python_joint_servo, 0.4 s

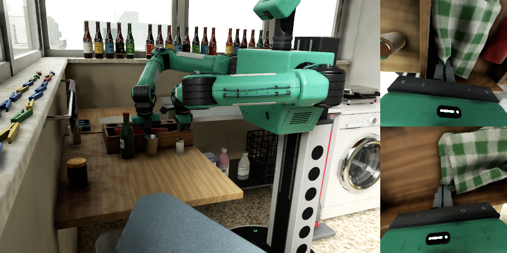R joints 98 46 -114 111 -86 74 -26, 516 -224 29, -10 1 -99, -99 5 10, 2. L joints 88 -12 -101 96 85 -71 106, 365 -235 31, -1 -14 -99, -5 -99 14, 4. Torso joints 590. Camera 828 925 450, -38 -88 -28, -92 39 3
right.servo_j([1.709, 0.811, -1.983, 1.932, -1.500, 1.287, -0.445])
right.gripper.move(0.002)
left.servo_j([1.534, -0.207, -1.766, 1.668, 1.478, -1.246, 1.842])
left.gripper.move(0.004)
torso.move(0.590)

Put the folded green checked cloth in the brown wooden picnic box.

right.servo_j([1.708, 0.809, -1.981, 1.923, -1.495, 1.289, -0.452])
right.gripper.move(0.017)
left.servo_j([1.537, -0.219, -1.769, 1.656, 1.488, -1.262, 1.840])
left.gripper.move(0.019)
